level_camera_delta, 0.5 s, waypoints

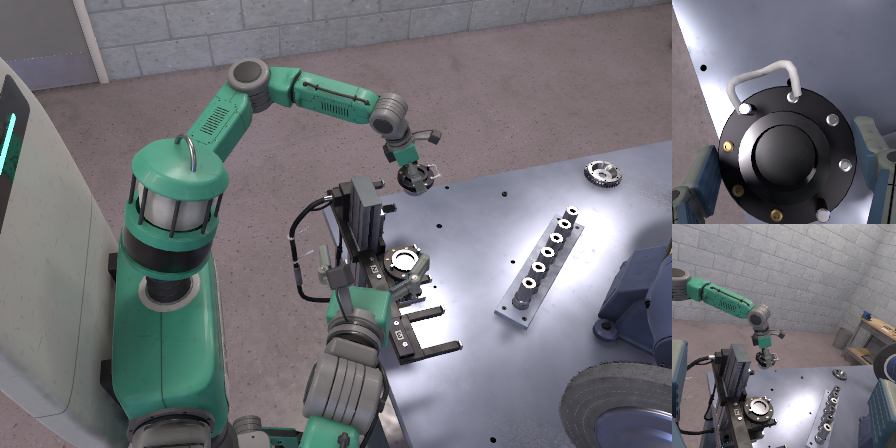R 61 606 503, 21 7 97, 97 -11 -20, 116. L 220 990 1080, 41 91 5, 12 0 -99, 90. Base. Camera 1172, 1 74 68, 100 -1 0

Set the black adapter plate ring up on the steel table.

R499500501500500500500 L519595540500503499486 B500500500
